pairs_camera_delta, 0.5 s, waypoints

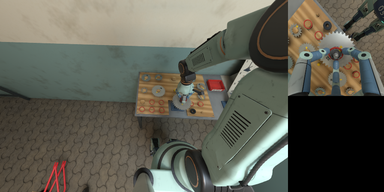R 263 14 637, 22 61 76, -95 31 2, 38, tips 0 -27 146, 23 13 146, -23 13 146. Base. Camera 1509, 0 -46 -89

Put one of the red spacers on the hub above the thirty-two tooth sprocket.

position x=+0 y=+0 z=+0 rotation rx=-0.2 ry=-0.2 rz=+0.1 grip=-23 thumb thumb_x=+0 thumb_y=+7 thumb_z=-2 index index_x=-8 index_y=-5 index_z=-3 middle middle_x=+9 middle_y=-5 middle_z=-3 | base forward=+0 left=+0 turn_left=+0.0
